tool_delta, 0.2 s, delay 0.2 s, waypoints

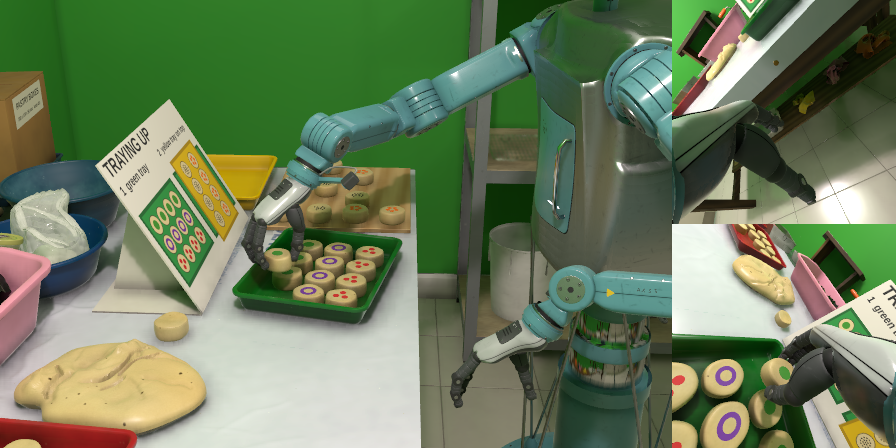R -107 593 1257, 0 100 1, -89 0 -45, 40, tips 15 19 124, 21 74 125, 4 74 125. L 243 753 1079, 0 100 0, 100 0 4, 96, tips 15 12 123, 21 -106 124, 4 -106 125. Base. Camera 1449, 0 39 92, 100 1 0

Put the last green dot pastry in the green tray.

R516515508499500497486t501509499i500495499m500498499 L500500500 B500500500
